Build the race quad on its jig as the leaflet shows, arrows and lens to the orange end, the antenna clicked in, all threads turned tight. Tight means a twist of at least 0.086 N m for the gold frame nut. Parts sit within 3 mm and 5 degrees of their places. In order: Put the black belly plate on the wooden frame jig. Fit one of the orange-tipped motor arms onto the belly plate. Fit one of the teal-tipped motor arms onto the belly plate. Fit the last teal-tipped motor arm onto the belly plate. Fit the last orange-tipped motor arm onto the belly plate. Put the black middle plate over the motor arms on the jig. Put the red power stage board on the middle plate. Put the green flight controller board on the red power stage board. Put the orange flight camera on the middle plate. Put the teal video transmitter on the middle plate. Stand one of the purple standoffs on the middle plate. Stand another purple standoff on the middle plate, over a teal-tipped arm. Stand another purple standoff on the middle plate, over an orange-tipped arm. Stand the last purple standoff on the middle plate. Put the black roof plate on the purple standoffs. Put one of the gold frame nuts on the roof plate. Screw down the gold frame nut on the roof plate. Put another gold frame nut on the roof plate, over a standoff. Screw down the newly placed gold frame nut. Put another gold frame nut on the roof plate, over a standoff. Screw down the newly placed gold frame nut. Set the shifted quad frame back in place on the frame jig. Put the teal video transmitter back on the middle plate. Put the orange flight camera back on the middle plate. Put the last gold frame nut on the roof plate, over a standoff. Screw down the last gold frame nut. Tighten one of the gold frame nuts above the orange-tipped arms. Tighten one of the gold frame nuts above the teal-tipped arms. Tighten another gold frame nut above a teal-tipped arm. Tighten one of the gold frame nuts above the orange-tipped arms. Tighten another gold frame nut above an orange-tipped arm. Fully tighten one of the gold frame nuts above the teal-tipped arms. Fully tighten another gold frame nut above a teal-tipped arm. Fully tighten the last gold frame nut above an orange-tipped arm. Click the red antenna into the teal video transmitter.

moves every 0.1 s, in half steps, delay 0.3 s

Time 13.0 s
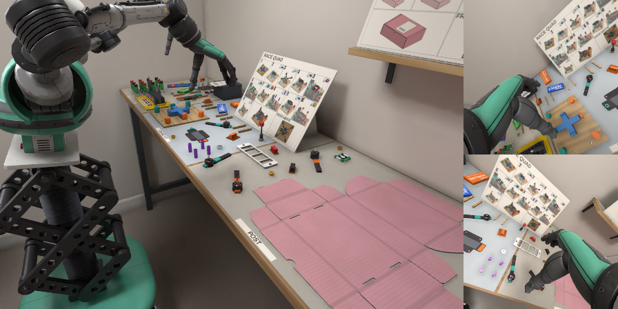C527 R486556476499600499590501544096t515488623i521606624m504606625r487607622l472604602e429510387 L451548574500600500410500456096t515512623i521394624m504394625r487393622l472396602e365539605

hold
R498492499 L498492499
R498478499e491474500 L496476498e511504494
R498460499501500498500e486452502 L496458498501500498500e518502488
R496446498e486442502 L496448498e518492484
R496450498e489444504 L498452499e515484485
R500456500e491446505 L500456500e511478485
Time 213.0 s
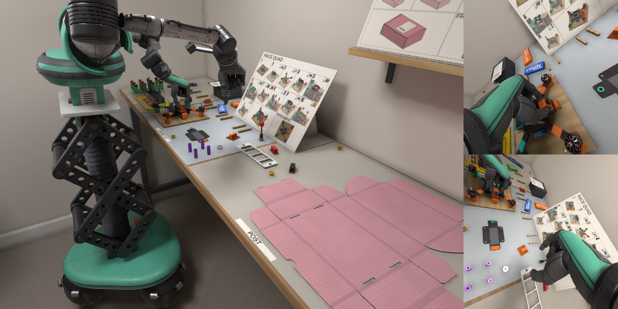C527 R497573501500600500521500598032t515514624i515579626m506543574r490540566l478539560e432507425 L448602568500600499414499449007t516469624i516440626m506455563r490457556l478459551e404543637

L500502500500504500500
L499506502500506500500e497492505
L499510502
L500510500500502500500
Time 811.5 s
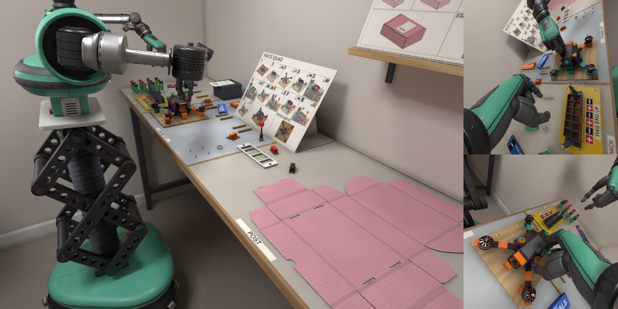C527 R450596577500600500421500562022t515528624i524565625m506565625r490540566l479539560e471541481 L411573634500600500407500538021t515478625i515428625m506456575r490460566l479461560e309522625

hold
Rt500504500i500496500m500496500
R500500500t500505500
Ri500495500m500495500
Rt500504500i500495500m500495500
R500500500t500504500i500496500
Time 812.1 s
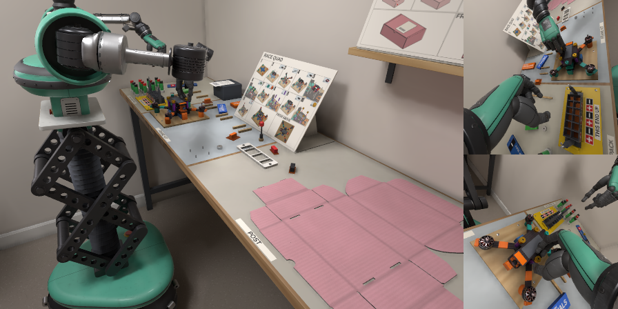C527 R450597576500600500422500562020t515529624i524564625m506564625r490540566l479539560e471541481 L411573634500600500407500538021t515478625i515428625m506456575r490460566l479461560e309522625

Rt500503499i500499499m500499499
Rt500501500i500499500m500499500
Rt500502500m500499500
Rt501510498i499495499m500496499r500500499l500500498
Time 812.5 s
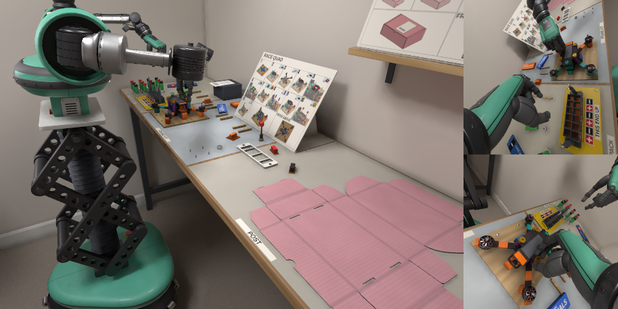C527 R450597576500600500422500562009t515534624i524558625m506558625r490540566l479539560e471541481 L411573634500600500407500538021t515478625i515428625m506456575r490460566l479461560e309522625

Rt502517494i498492497m499492496r500500497
Rt502519493i498491497m499491496l500500497
Rt502517493r500500497
Rt502516494r500500497l501500498
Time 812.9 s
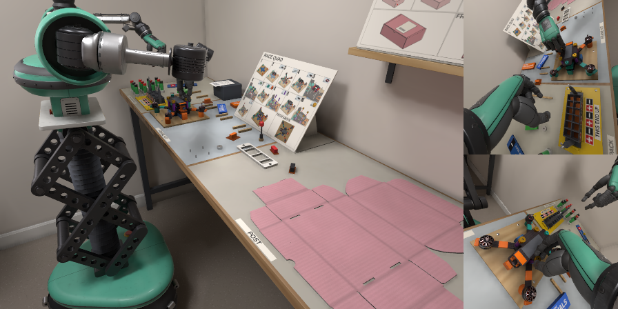C527 R450597576500600500422500562005t515536624i524556625m506556625r490540565l479539558e471541481 L411573634500600500407500538021t515478625i515428625m506456575r490460566l479461560e309522625

Rr500500497l501501498
R499500502500506500500t502515495i499494498r500500497l500501498
R499500502500526500500t502514495i499495498m500493497r500500497l500500498
R500500500500548500500t502512496i499496498m500495498r500501497l500500498
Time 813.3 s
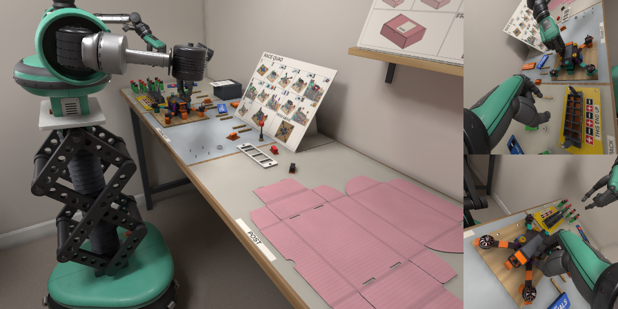C527 R450597576500600500422500562003t514537624i523555625m505556625r490540561l479540556e471541481 L411573634500600500407500538021t515478625i515428625m506456575r490460566l479461560e309522625

R498498499500568500500t502508497i499498499m500497498l500500498
R497500501500580500500t503506498i499498499m500498499l500501498
R499500502500582500500r499501499
R497500501500580500500t505510497i498494498m500496498r499502499l500501499e500504482
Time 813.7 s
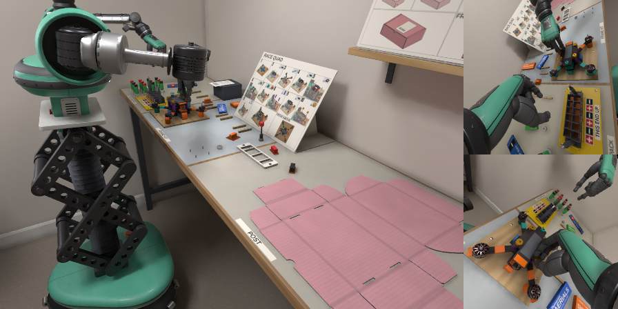C527 R451597576500600500439500579002t513538623i524555625m505555625r491541557l479540553e472540477 L411573634500600500407500538021t515478625i515428625m506456575r490460566l479461560e309522625

R497500501500574500500t506514496i498492498m500495498e497534489
R497500501502564501500t506516495i498492497m500494497
R500500500500544500500
R502500501500520500500t506514496i499495498
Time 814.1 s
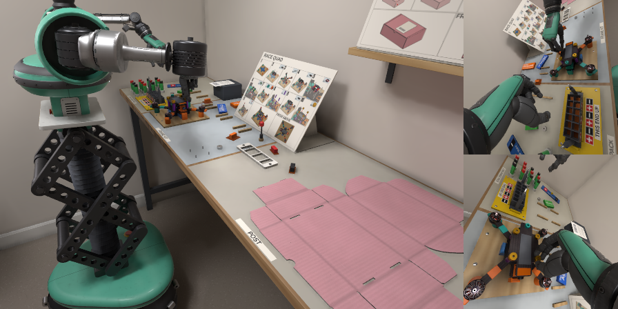C527 R450597576500600500493500600005t511536624i524556625m506556625r490542556l479541551e473536471 L411573634500600500407500538021t515478625i515428625m506456575r490460566l479461560e309522625

Rt507513496i499496498
Rm500493497
R500500500t507513496
Rt504506499i499498500m500497499
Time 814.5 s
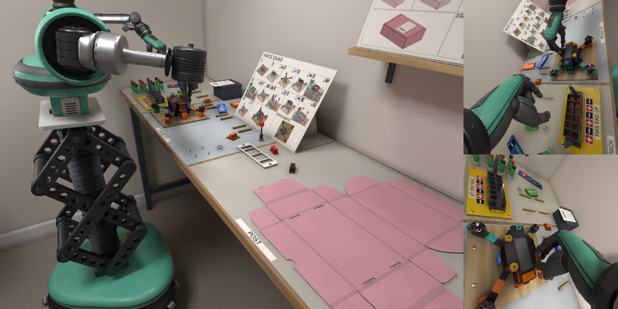C527 R450597577500600501519499598005t510536624i524555625m506557625r490543556l478542551e472540471 L411573634500600500407500538021t515478625i515428625m506456575r490460566l479461560e309522625

Rt499500500i500499500m499500500
Rt500499500i500500499m500501500
Rt500499500i500501500m500502500
Rt501498500i500502500m500502500
Rt501498500i500503500m500503500
Rt503495500i500506500m500505500r500500503l500499501
Rt504497500r500499504l500498505
Rt504498500i499504500m501503500r500499505l501498507
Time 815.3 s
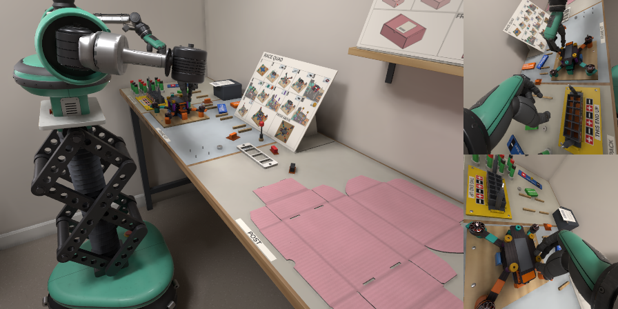C527 R450597577500600500519500598010t509533624i524558625m506559625r490543556l478542551e472540471 L411573634500600500407500538021t515478625i515428625m506456575r490460566l479461560e309522625

Rr500499505
R500498500r500499505l501500503
R500496500t501500500r500499504
Rl500500501
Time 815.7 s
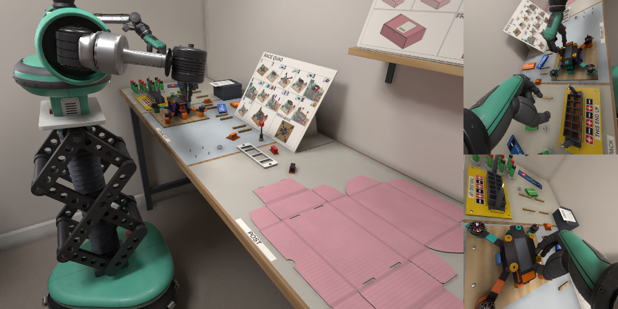C527 R450597577500600500519500598019t513529624i524563625m506564625r490542560l478539556e472540471 L411573634500600500407500538021t515478625i515428625m506456575r490460566l479461560e309522625

hold
Rl500500501
hold
hold
